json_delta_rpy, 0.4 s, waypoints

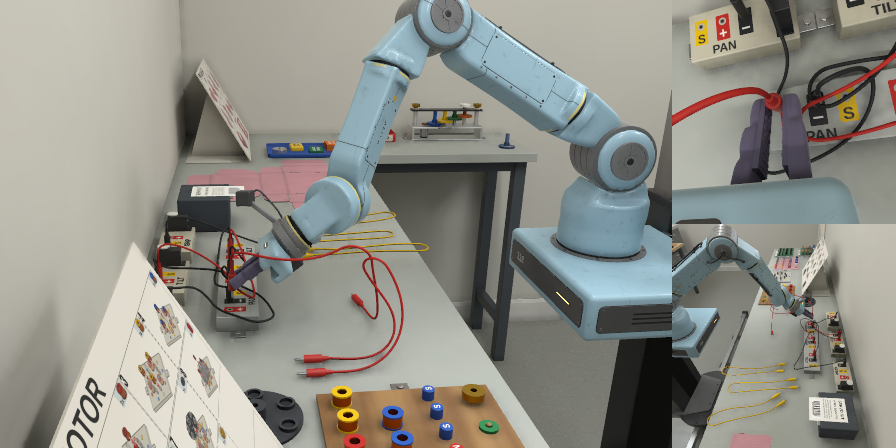R 717 117 80, 79 0 -61, 0 -100 -1, 11. Base. Camera 711 1104 511, -14 -93 -33, -99 14 2

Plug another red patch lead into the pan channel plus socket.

{"arm": {"position": {"x": 5.2, "y": -0.3, "z": -20.1}, "grip": 0.00}, "base": {"forward": 0.0, "left": 0.1, "turn_left": 0.0}}
